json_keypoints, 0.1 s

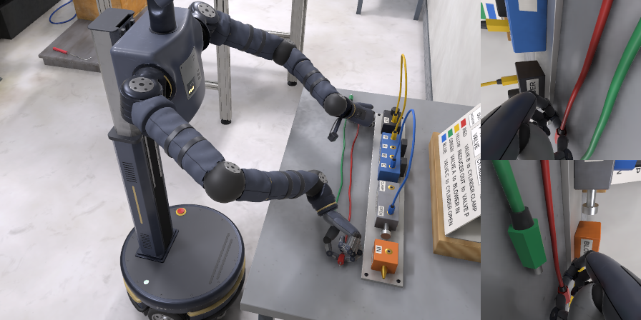R 638 -337 2, 1 -77 -64, 100 1 0, 2, tips 17 35 105, 18 59 107, 7 44 66, -10 41 58, -21 40 53. L 627 284 4, -9 74 -67, -99 -2 11, 3, tips 18 -33 107, 19 -58 108, 7 -44 64, -10 -41 57, -22 -41 52. Base. Camera 596 -1117 1057, -21 71 -68, 96 27 -1
{"right": {"points": [636.2, -245.3, 79.5, 627.0, -337.2, 2.2, 648.6, -336.9, 2.3], "thumb": [17.5, 34.9, 105.4], "index": [18.2, 59.3, 107.3], "middle": [6.5, 43.6, 66.0], "ring": [-9.6, 40.5, 58.1], "little": [-21.3, 40.1, 53.1]}, "left": {"points": [637.3, 195.2, 84.5, 615.3, 283.7, 5.7, 638.6, 284.2, 3.1], "thumb": [18.0, -32.6, 106.9], "index": [18.5, -57.9, 108.4], "middle": [6.6, -44.1, 64.3], "ring": [-9.6, -40.9, 56.8], "little": [-21.5, -40.6, 51.9]}, "base": [0.0, 0.0, 0.000]}

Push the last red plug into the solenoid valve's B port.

{"right": {"points": [636.2, -245.8, 76.8, 627.5, -337.9, -0.3, 647.5, -337.6, -0.3], "thumb": [19.6, 50.0, 96.3], "index": [22.1, 42.9, 97.6], "middle": [6.5, 44.7, 62.9], "ring": [-10.6, 42.1, 56.1], "little": [-21.1, 40.7, 52.2]}, "left": {"points": [638.3, 194.8, 83.8, 617.9, 283.5, 4.9, 637.8, 283.8, 2.7], "thumb": [18.1, -40.6, 101.8], "index": [20.2, -48.7, 103.1], "middle": [6.6, -45.1, 62.3], "ring": [-10.6, -42.9, 55.8], "little": [-21.4, -41.3, 51.6]}}
